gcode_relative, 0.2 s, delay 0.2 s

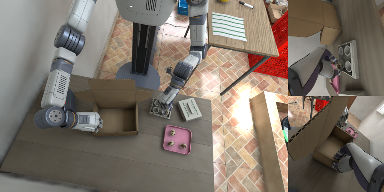R 643 -123 871, -13 -3 -99, -23 97 0, 4, tips 14 34 125, 21 53 126, 4 53 126, -13 54 120, -28 52 109. L 517 209 841, 49 34 -80, -56 83 0, 12, tips 15 -26 124, 16 -60 126, 7 -45 63, -10 -43 56, -22 -42 50. Base. Camera 819 74 1583, -44 1 -90, -16 98 9

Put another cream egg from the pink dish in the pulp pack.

T1 G91 G1 X0.0 Y0.0 Z0.0 A0.0 B0.0 C0.0 S0.0
T1 M100 (thumb) 1.3 -0.1 0.2
T1 M100 (little) 1.1 -0.2 -0.4
T2 G91 G1 X0.0 Y0.5 Z-0.2 A0.0 B0.0 C0.0 S0.0
